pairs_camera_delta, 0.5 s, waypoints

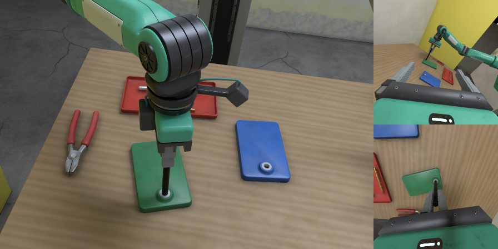R -32 50 620, -8 69 72, 15 72 -68, 11. L 421 -69 635, -98 12 -13, -17 -90 40, 110. Camera 613, 8 -69 -72

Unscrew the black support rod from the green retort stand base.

R: position x=+0 y=+0 z=+0 rotation rx=+5.2 ry=-44.2 rz=-45.2 grip=-11 | L: position x=+0 y=+0 z=+0 rotation rx=-0.1 ry=+0.0 rz=+0.0
